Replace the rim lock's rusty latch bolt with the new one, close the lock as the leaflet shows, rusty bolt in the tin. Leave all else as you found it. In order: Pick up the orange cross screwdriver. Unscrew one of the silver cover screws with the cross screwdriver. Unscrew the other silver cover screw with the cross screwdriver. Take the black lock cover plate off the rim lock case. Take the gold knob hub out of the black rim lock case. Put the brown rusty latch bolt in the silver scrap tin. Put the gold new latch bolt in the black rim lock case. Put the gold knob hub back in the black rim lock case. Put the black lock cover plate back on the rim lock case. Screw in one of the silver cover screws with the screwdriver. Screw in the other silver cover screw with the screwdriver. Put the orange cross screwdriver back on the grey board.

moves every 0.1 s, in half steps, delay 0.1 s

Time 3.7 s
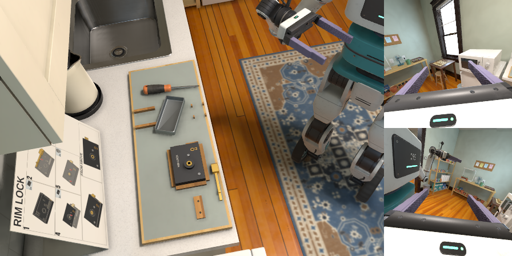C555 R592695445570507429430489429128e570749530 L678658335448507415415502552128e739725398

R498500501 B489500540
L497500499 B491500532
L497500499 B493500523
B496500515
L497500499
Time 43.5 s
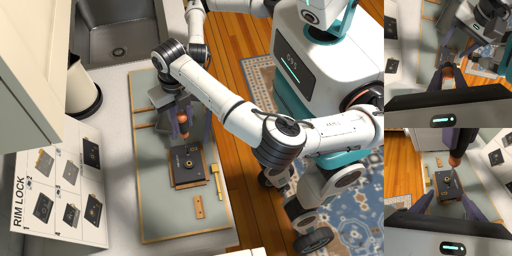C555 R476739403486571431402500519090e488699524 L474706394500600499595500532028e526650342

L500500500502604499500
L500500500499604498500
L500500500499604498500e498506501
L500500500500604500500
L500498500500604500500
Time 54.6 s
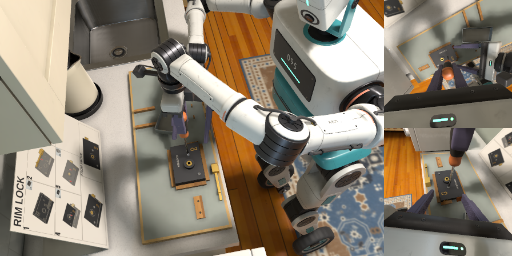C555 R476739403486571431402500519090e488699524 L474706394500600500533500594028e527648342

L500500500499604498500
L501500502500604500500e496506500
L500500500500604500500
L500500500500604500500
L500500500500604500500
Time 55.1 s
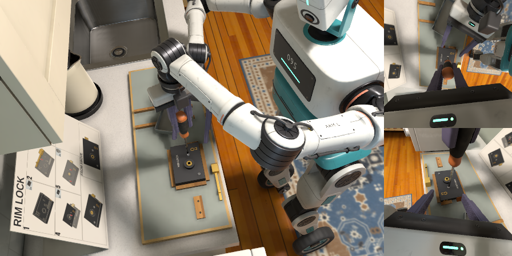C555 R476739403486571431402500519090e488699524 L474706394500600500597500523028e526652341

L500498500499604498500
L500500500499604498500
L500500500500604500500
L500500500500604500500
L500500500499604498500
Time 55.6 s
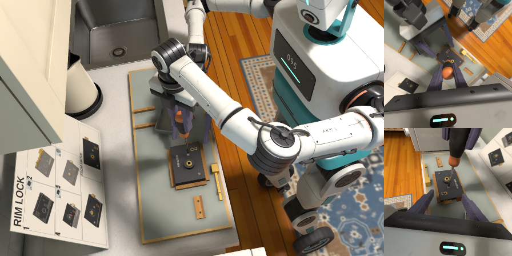C555 R476739403486571431402500519090e488699524 L474706394500600500571500430028e525655341

L500502500499596498500
L500510500500558500500
L500516500500520500500
L500510500
L501506502500500500500
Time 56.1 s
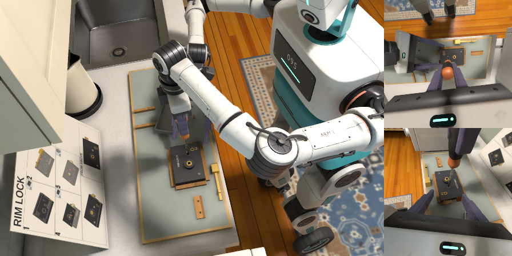C555 R476739403486571431402500519090e488699524 L474707394499600500523500403028e524658341

hold
hold
L500506500502454499500
L500506500500410500500
L500506500500396500500e506486499
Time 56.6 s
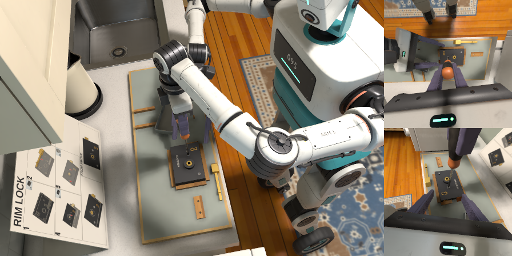C555 R476739403486571431402500519090e488699524 L474707394499600499545500410028e524657341

L500506500500394500500
L500506500502394499500
L500506500503394501500
L500506500501394502500
L501506502500394500500
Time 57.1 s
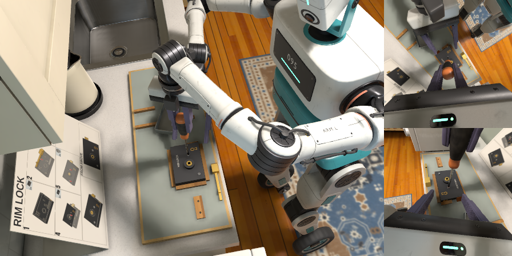C555 R476739403486571431402500519090e488699524 L474707394500600499599500489028e525653341

L498506501500394500500
L498506501501394502500
L500506500501394502500e508484498
L500506500501394502500
L500506500500392500500
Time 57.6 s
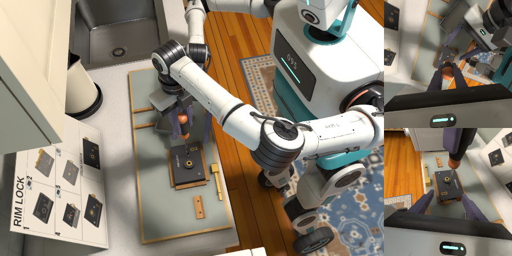C555 R476739403486571431402500519090e488699524 L474707394500600499563500577028e527649342

L498506501500392500500
L498506501501394502500
L500506500501394502500
L500506500501394502500e511476503
L498506501500394500500
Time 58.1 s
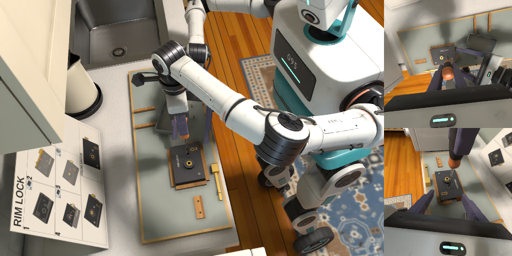C555 R476739403486571431402500519090e488699524 L474707394500600500468500595028e529645342

L498506501500394500500
L500506500500394500500
L499506498500394500500
L499506498500394500500
L500506500500392500500
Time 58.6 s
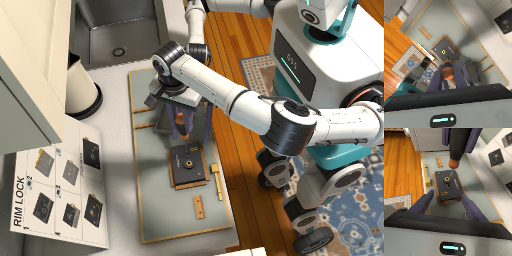C555 R476739403486571431402500519090e488699524 L474707394500600501403500525028e531639344

L500506500498400501500
L500506500500438500500
L499506498500478500500
hold
hold
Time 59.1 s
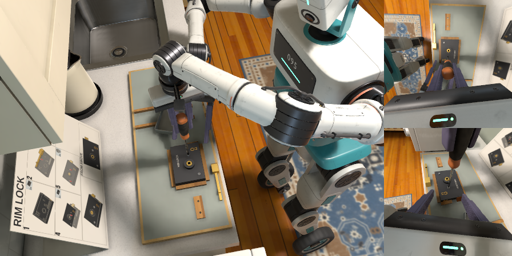C555 R476739403486571431402500519090e488699524 L474707394500600501405500468028e532637346

L500496500
L501484497500502500500
L506474485500514500500
L514474472500528500500
L524484450500534500500
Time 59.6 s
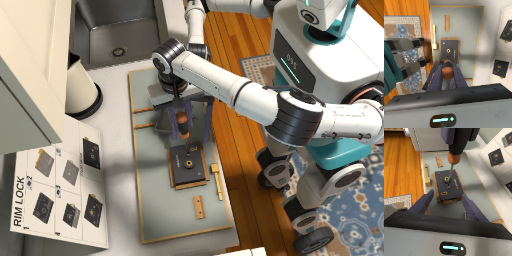C555 R476739403486571431402500519090e488699524 L475704392500600500403500475028e534636343

L532496434500536500500
L531510437499536498500
L524520452499536498500
L511518475499536498500
L503508494499540498500
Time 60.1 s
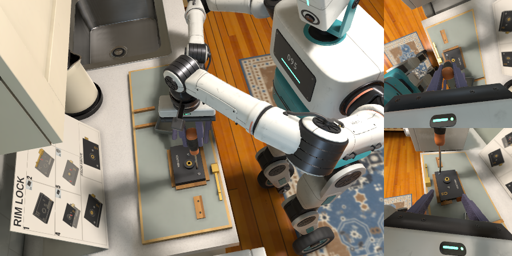C555 R476739403486571431402500519090e488699524 L482705377500600501401499510028e541638329

L500502500499564498500
L500500500500590500500e494514494
L500500500500602500500
L500500500500604500500
L500500500502604499500
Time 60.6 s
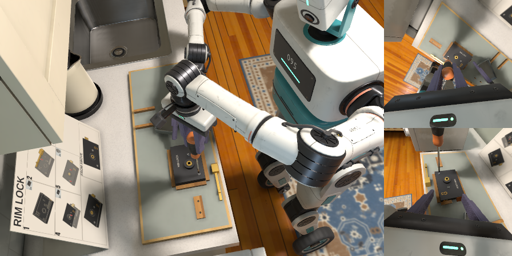C555 R476739403486571431402500519090e488699524 L482706377500600500435500576028e539643328

L500500500500604500500
L500500500500604500500
L501500502500604500500
L500500500500604500500e495512498
L500500500499604498500
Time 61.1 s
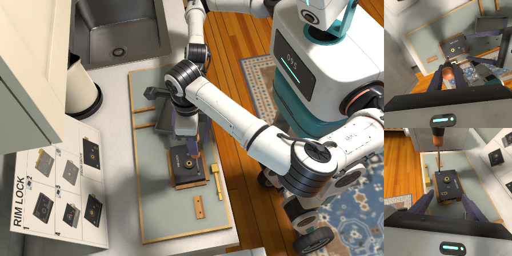C555 R476739403486571431402500519090e488699524 L482706377500600500530500596028e537648326

L500498500500604500500
L500500500500604500500
L500500500499604498500
L500500500499606498500
L500500500500606500500
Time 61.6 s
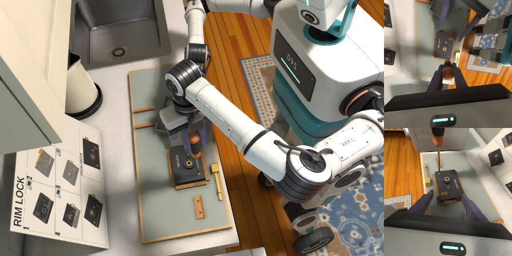C555 R476739403486571431402500519090e488699524 L482706377500600499597500526028e535653326

L502500499499604498500e496512497
L500500500499604498500
L498500501499604498500
L500500500500604500500e504490500
L500500500502604499500
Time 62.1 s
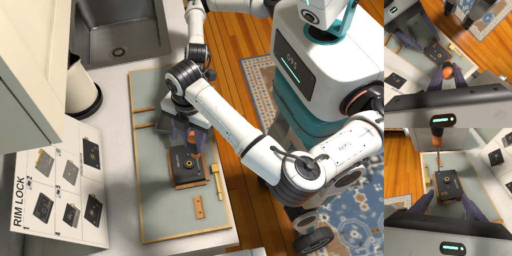C555 R476739403486571431402500519090e488699524 L482706377500600499573499432028e534655325

L500498500500604500500
L500500500500598500500e497508499
L500500500499560498500
L500498500500520500500
hold
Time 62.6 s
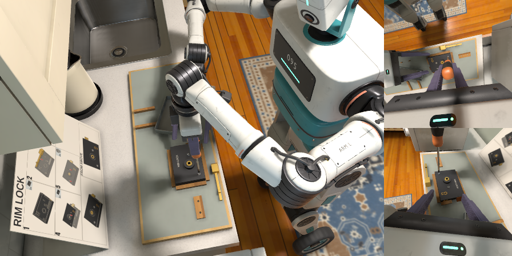C555 R476739403486571431402500519090e488699524 L482706377500600500506500400028e534656325

hold
L500506500
L499512498
L499514498
L500512500
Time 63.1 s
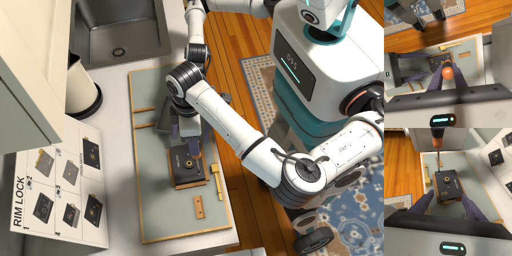C555 R476739403486571431402500519090e488699524 L482707377499600500505500400028e534657324

L500508500
hold
hold
L500506500500458500500
L500506500500416500500
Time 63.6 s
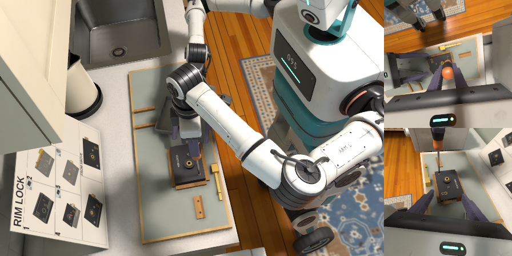C555 R476739403486571431402500519090e488699524 L482708377499600500510500400028e534657324

L500506500500402500500
L498506501500400500500
L498506501500398500500e504484503
L500506500500398500500
L500506500500400500500
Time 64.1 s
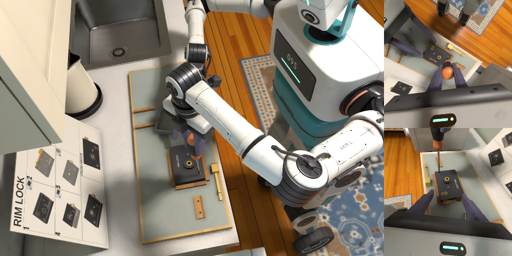C555 R476739403486571431402500519090e488699524 L482708377500600499586500450028e535653325

L500506500501400502500
L500506500501400502500e507484501
L500506500501400502500
L498506501500398500500
L498506501500398500500
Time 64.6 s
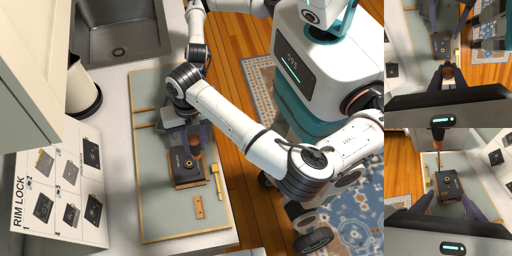C555 R476739403486571431402500519090e488699524 L482708377500600499591500541028e536649326

L500506500501400502500
L500506500501400502500e510480501
L497506499501400502500
L498506501500400500500
L498506501500398500500
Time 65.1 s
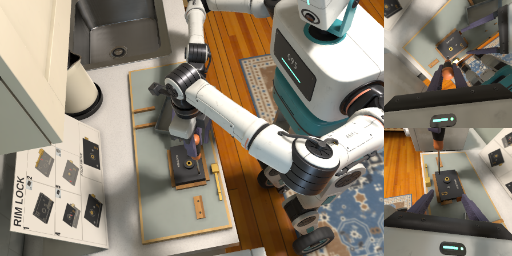C555 R476739403486571431402500519090e488699524 L482708377501600500518500598028e538645327

L500506500499398503500
L500506500499400503500e510478506
L497506499500400500500
L497506499500400500500
L498506501498400501500
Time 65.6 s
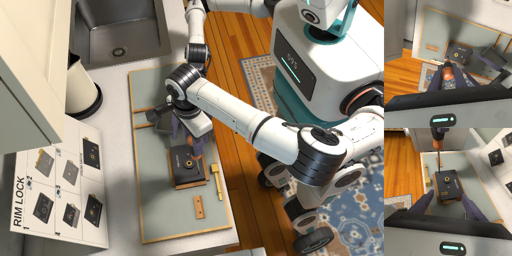C555 R476739403486571431402500519090e488699524 L482708377501600501430500571028e540639329

L500506500498400501500e512474514
L499506498499398503500
L499506498498398501500
L497504499500406500500
L499496498498442501500
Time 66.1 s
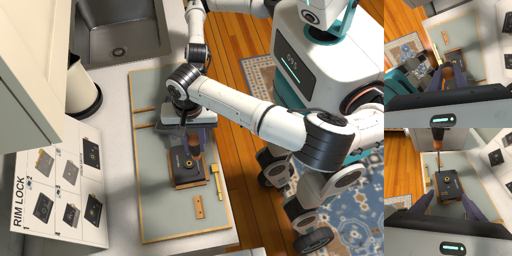C555 R476739403486571431402500519090e488699524 L482708377500600501401500484028e543633333

L499488498498488501500
L499488498498542501500
L500494500500584500500
L500500500499600498500
L498500501500602500500
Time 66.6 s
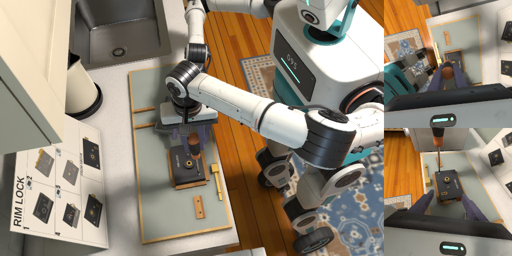C555 R476739403486571431402500519090e488699524 L482706377500600500401500511028e542636331

L501500502500604500500e491518489
L502500499500604500500
L500500500500604500500
L500500500499604498500
L500500500499604498500
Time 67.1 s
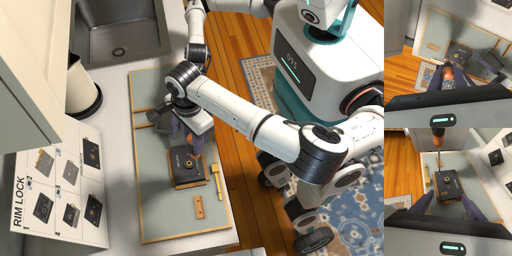C555 R476739403486571431402500519090e488699524 L482706377500600500456500590028e539642328

L501500502502604499500
L500500500502604499500e495514496
L500500500500604500500
L500500500500602500500
L500500500500604500500
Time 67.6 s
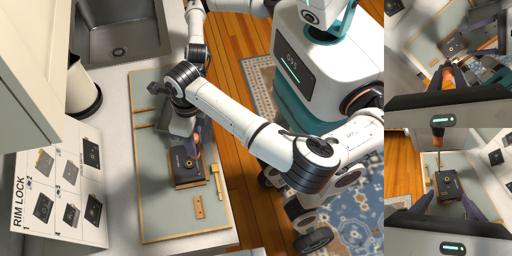C555 R476739403486571431402500519090e488699524 L482706377501600500552500586028e537647327

L500500500500604500500
L500500500499604498500
L500500500499604498500
L500500500500604500500
L500500500500604500500e496510497
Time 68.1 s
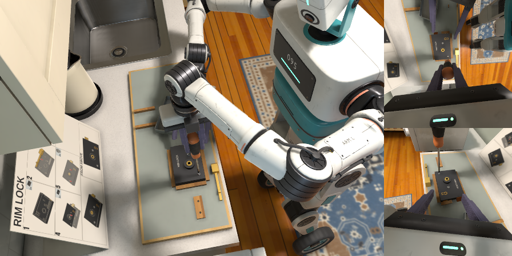C555 R476739403486571431402500519090e488699524 L482706377500600500600500503028e535652326

L500500500500604500500
L501500502499604498500
L500500500499604498500
L500498500500604500500
L500502500500596500500
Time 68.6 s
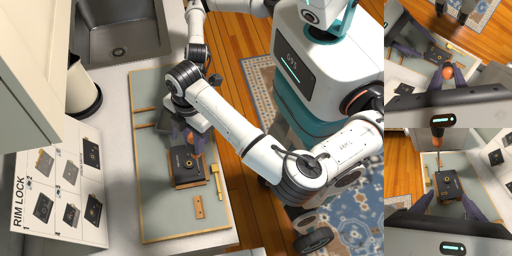C555 R476739403486571431402500519090e488699524 L482706377500600500556500417028e534656325

L499510498500558500500
L500516500500520500500
L500510500
L500506500
hold
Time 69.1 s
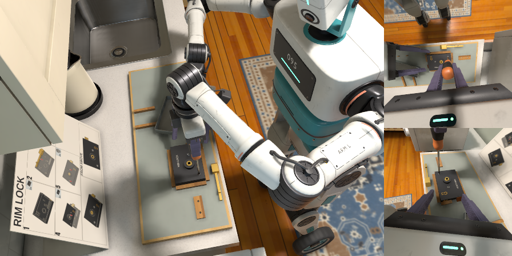C555 R476739403486571431402500519090e488699524 L482708377499600500522500403028e534658324

hold
L500506500500454500500e504490500
L500506500500410500500
L500506500500396500500
L500506500500394500500
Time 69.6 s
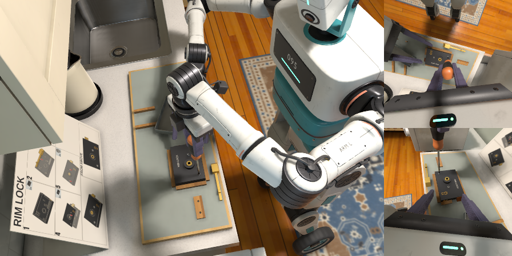C555 R476739403486571431402500519090e488699524 L482708377499600499569500427028e534656325

L500506500500394500500
L500506500500394500500e505484502
L500506500500394500500
L500506500500394500500
L500506500501394502500
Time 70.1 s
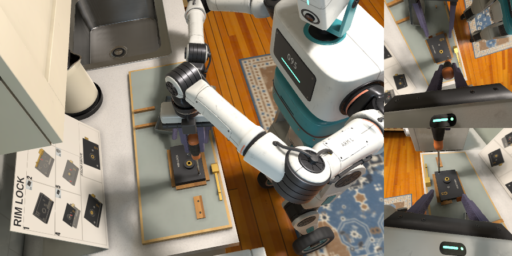C555 R476739403486571431402500519090e488699524 L482708377500600499598500518028e535652326

L500506500501394502500e507484501
L497506499501392502500
L498506501500392500500
L498506501500394500500e508484502
L500506500501394502500
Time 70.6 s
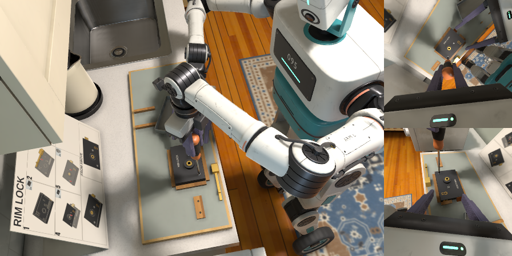C555 R476739403486571431402500519090e488699524 L482708377501600500537500593028e537647327

L500506500501394502500
L498506501499394503500e510478506
L497506499498394501500
L497506499500394500500
L497506499499394503500
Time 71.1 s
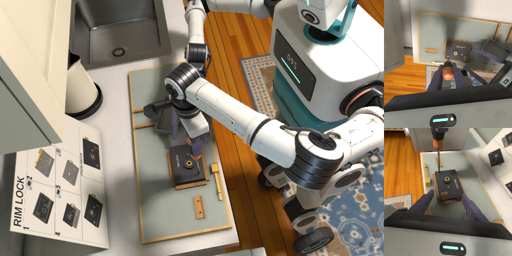C555 R476739403486571431402500519090e488699524 L482708377501600501442500581028e539642328

L500506500499394503500
L497506499498392501500e511472512
L497506499498392501500
L499506498498394501500
L499506498498402501500
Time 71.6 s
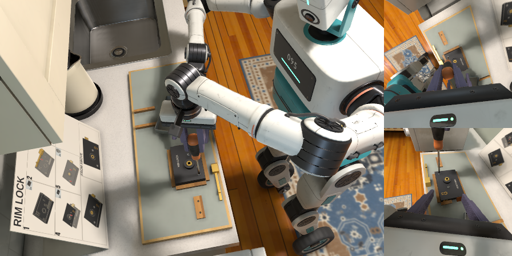C555 R476739403486571431402500519090e488699524 L482708377500600501400500494028e542635331

L499496498498438501500
L499488498498484501500
L499488498500540500500
L500494500500584500500
L500500500500600500500
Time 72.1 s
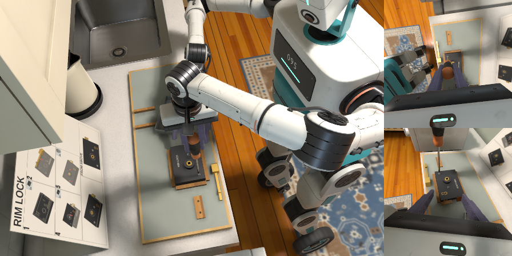C555 R476739403486571431402500519090e488699524 L482706377500600501400500501028e542635331

L500500500500602500500
L500500500499604498500e492518493
L500500500499604498500
L500500500500604500500
L500500500500604500500
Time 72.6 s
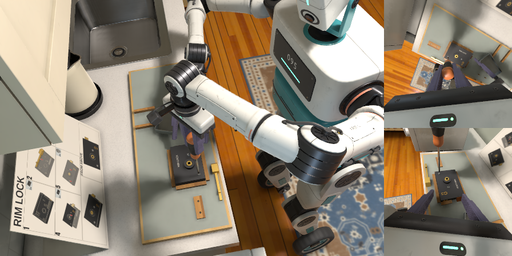C555 R476739403486571431402500519090e488699524 L482706377500600500447500585028e539641328

L500500500500604500500
L500500500500604500500
L500500500502604499500
L500500500501604497500e494514497
L500500500500602500500
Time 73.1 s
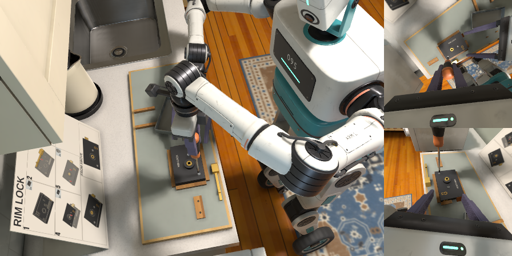C555 R476739403486571431402500519090e488699524 L482706377501600500543499590028e537647327

L501500502500604500500
L500500500500604500500
L500500500500604500500
L500500500499604498500
L500500500499604498500
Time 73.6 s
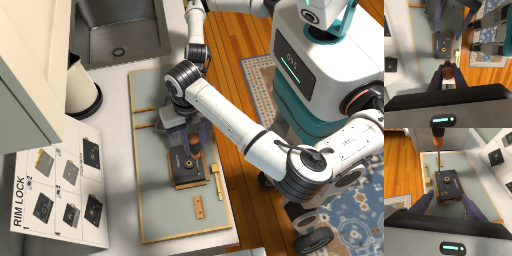C555 R476739403486571431402500519090e488699524 L482706377500600500599500513028e535652326

L500500500500604500500e497508499
L500500500500604500500
L500498500500604500500
L500500500499604498500
L500500500499604498500
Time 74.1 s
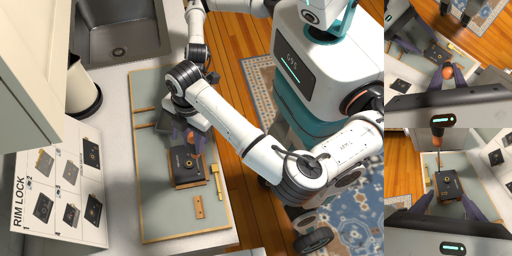C555 R476739403486571431402500519090e488699524 L482706377500600500564500423028e534656325

L500502500500596500500e504490500
L500510500500560500500
L500514500
L500512500500502500500
hold
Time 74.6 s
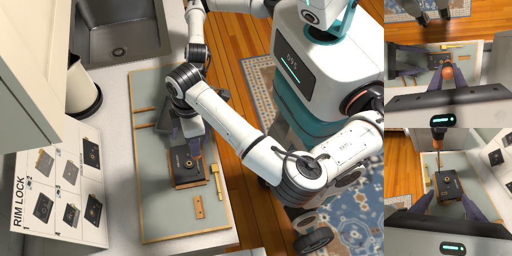C555 R476739403486571431402500519090e488699524 L482708377500600500523500403028e534656325

hold
hold
L500506500500456500500
L500506500500410500500
L500506500500396500500e505484502
L500506500500394500500
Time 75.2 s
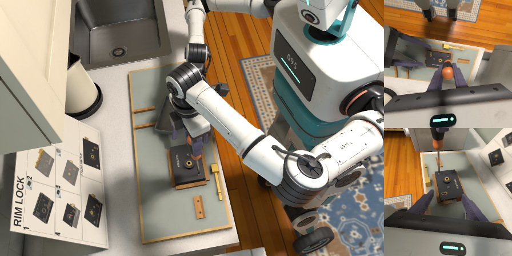C555 R476739403486571431402500519090e488699524 L482708377500600499561500421028e535653325

L500506500500394500500
L500506500500394500500
L500506500500394500500e508482502
L500506500501394502500
L500506500501394502500
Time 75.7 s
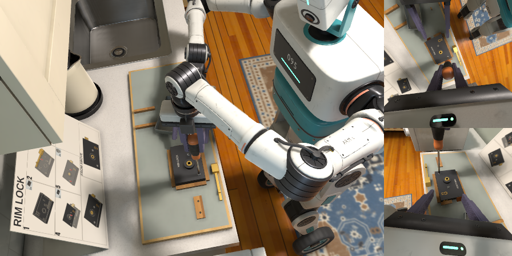C555 R476739403486571431402500519090e488699524 L482708377500600499600500508028e537649326

L500506500500394500500
L497506499500392500500
L498506501501392502500e509478504
L500506500501394502500
L498506501501394502500
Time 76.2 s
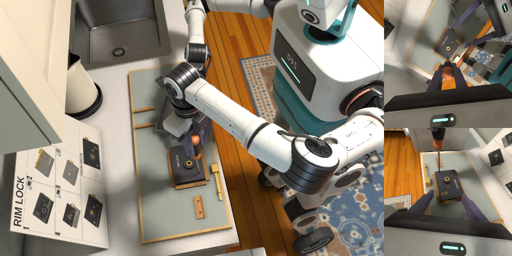C555 R476739403486571431402500519090e488699524 L482708377501600500546500589028e538644327

L498506501500394500500
L498506501498394501500
L500506500499394503500e512474509
L499506498499394503500
L497506499498394501500
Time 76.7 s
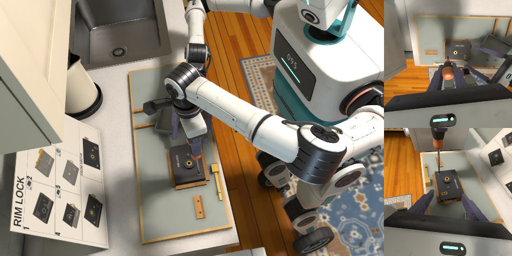C555 R476739403486571431402500519090e488699524 L482708377500600501450500587028e541638330

L497506499500394500500
L499506498498394501500
L499506498498394501500e511470519
L499506498498394501500
L499506498498400501500
